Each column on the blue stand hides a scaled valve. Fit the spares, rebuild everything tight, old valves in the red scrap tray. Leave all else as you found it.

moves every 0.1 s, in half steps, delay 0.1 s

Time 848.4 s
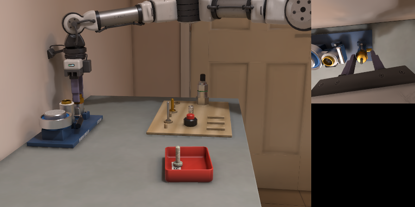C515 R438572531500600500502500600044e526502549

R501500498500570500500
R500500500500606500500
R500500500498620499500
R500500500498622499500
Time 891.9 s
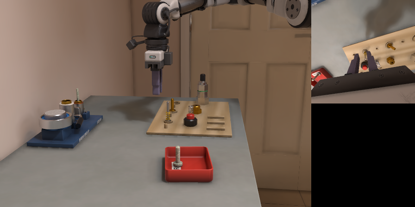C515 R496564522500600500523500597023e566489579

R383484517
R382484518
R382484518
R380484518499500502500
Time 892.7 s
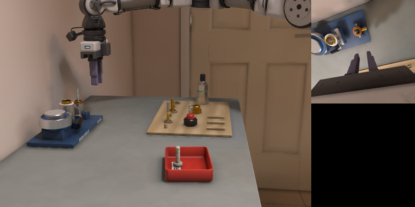C515 R450558529501600500523500597023e535492559

R443508508
R472510507
hold
hold
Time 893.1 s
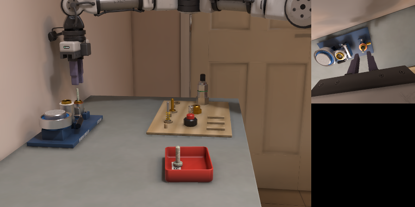C515 R438559530501600500523500597023e526495549

R500500500
hold
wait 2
R498518499
R498536499
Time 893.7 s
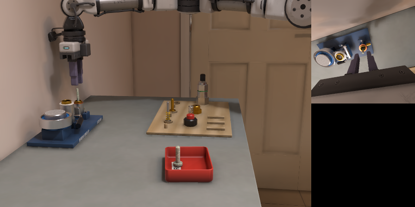C515 R438559531500600500523500597023e526495549

R498546499
R499540502
R500526500
R500516500
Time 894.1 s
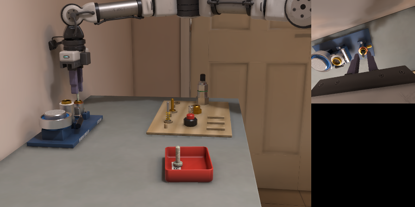C515 R437566531500600500523500597023e526499549

hold
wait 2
R500500500500500500477
hold
R500500500
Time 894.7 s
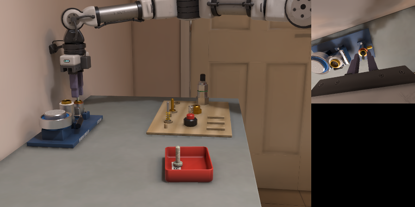C515 R437569531500600500523500597023e526500548

hold
hold
hold
hold
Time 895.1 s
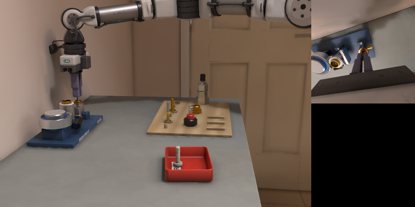C515 R437569531500600500523500597006e526500548

hold
R500488500
R500468500
R500446500
R503436499
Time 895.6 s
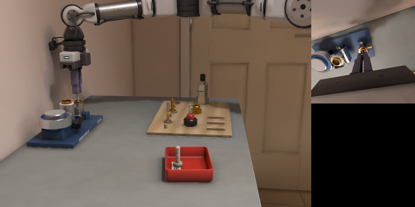C515 R437566531500600500523500597006e526498549

R513442486
R531460464
R548480437
R563496420
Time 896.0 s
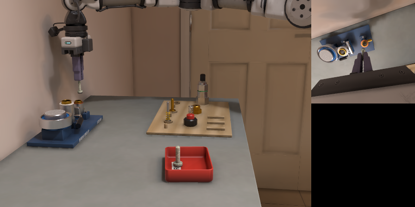C515 R441555526500600500523500597006e528492550

R572504411
R575506410
R573504409
R574506407
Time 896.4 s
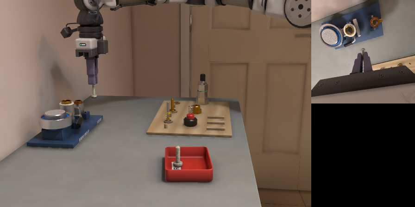C515 R453555511500600501523500597006e532489555

R574506407
R574506407
R573506409
R573506409
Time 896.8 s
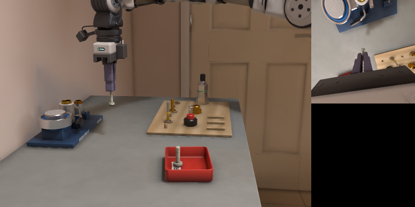C515 R470556490500600500523500597006e533487556

R573506409
R574504407
R573504409
R573504409
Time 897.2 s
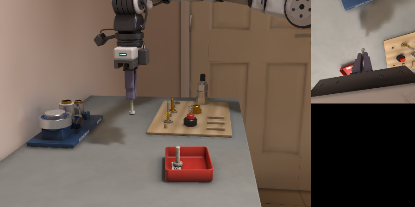C515 R485557472500600500523500597006e530486551

R573506409
R573506409
R571508408
R571510408
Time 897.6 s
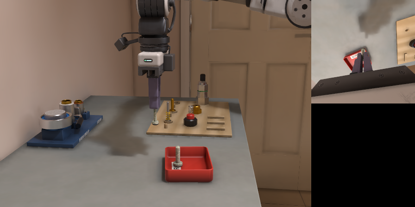C515 R499558454500600500523500597006e524484542

R570520411499500497500
R567530417
R554538435e471528437
R533540458
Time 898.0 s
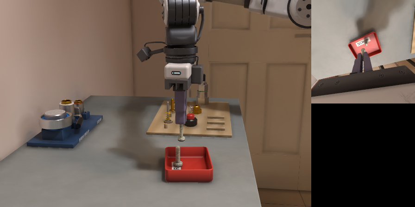C515 R511562439500600500523500597006e516486528

R515532483
R504516495
R501504498
hold
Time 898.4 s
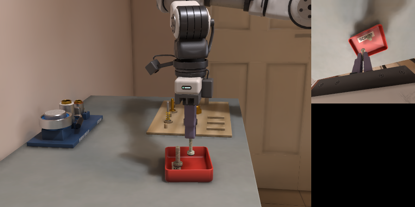C515 R516568433501600500523500597006e513490522

hold
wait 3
R496510503
R496522505
R496536503
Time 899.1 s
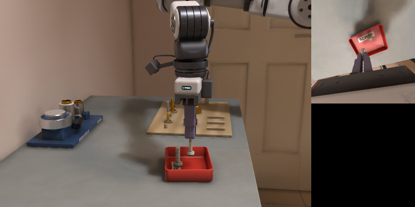C515 R516568433501600500523500597006e513490522

R497542501
R500540500
R500532500
R500520500
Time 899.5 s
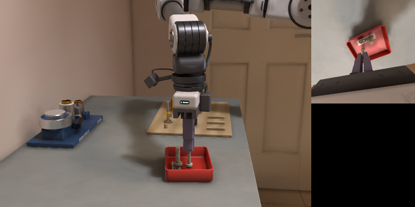C515 R515576434501600500523500597006e513494522

R500512500499500502517
hold
R500504500500500500500
hold
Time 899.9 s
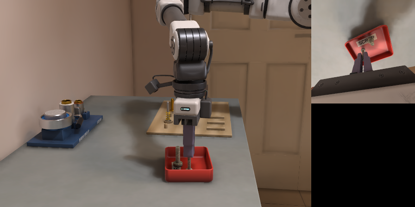C515 R516578434500600500523500597006e513495522

hold
hold
hold
hold
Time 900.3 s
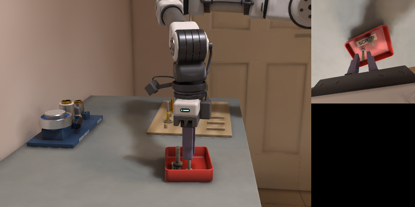C515 R516579434500600500523500597023e513496521

R500476500
R500450500
R502426501
R502424510
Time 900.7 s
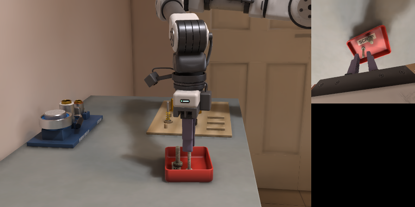C515 R515573434500600500523500597023e513493522

R496438540
R492460576
R491482605
R490496617
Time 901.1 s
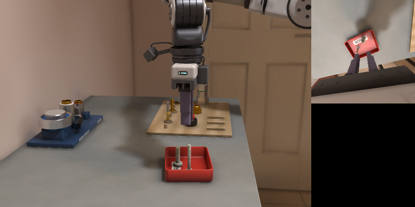C515 R515562444500600500523500597023e517486531

R490504622
R489506624
R489508624502500501500
R489508624
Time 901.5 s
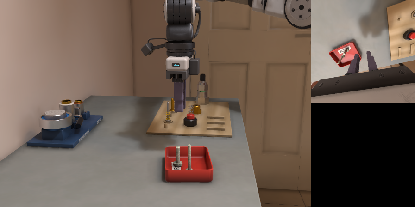C515 R512562468500600499523501597023e531485552

R490508622
R490508622
R490508622
R488508621
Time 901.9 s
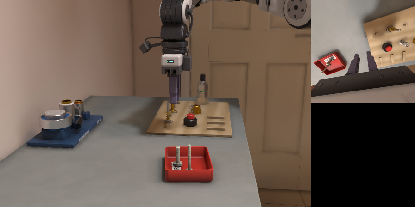C515 R510564492500600499522501597023e549485569

R489510619
R490512613
R493516588
R494518557
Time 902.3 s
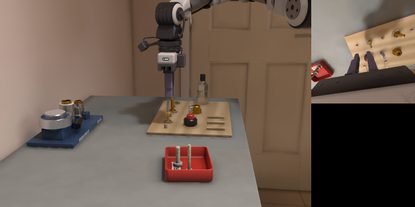C515 R508565513500600500523501597023e568486579

R496514527
hold
hold
hold
hold
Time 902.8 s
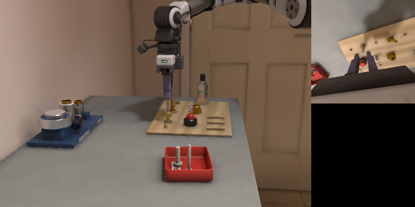C515 R507568521500600500523500597023e572487581

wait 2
R497510501
R497520501
R497530501
R497534501
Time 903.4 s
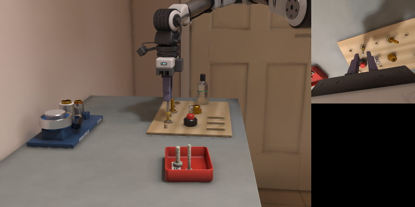C515 R507570521500600500522500597023e572488581

R499534502
R500530500
R500520500
R500510500
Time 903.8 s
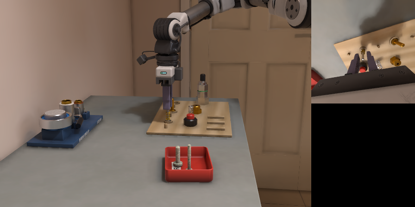C515 R507577521500600500522500597023e570491581

R500504500
hold
hold
R500500500500500500478
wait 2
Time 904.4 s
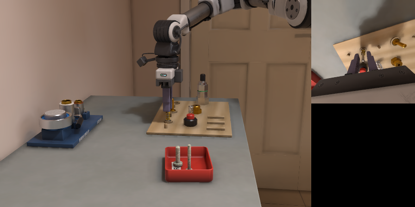C515 R507578521500600500522500597023e570492581

hold
hold
hold
R500496500
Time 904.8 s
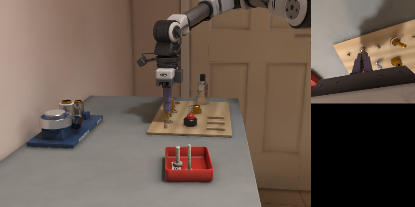C515 R507578521500600500522500597006e570492581

R500476500
R496452500
R479424503e497468492
R454410507e486468489
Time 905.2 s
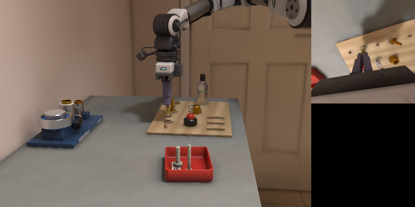C515 R506572521500600500522500597006e571490580

R423420512
R399442516
R384466515
R379478517
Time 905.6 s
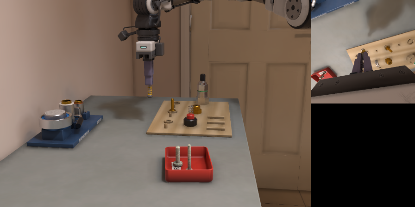C515 R493558523500600500523500597006e564485577

R377490516
R376496518
R376500518
R375502519
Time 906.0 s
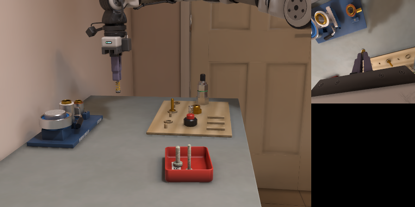C515 R466555526501600500523500597006e548487569

R379504519
R387506518
R412512513
R440518509
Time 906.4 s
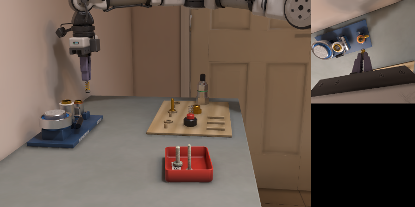C515 R443556530501600500523500597006e532491555

R471514506
R489508504
hold
hold
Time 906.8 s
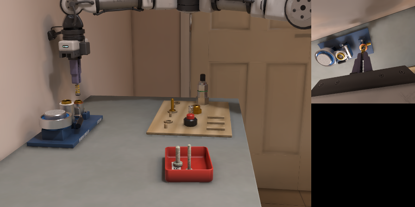C515 R437558530500600500523500597006e526494548

hold
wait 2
R499508502
R501518503
R501530503
